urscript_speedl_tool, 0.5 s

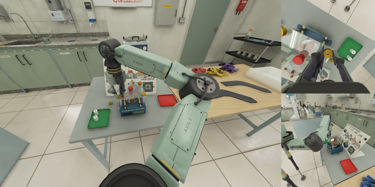R -121 352 403, 0 100 0, -79 0 -61, 25. Base. Camera 1311, 0 65 76, 100 0 0

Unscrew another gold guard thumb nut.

speedl(in_tool([-0.001, 0.000, 0.000, -0.01, 0.00, -2.24]), a=5)
rq_move(214)
set_base([0.000, 0.000, 0.000])
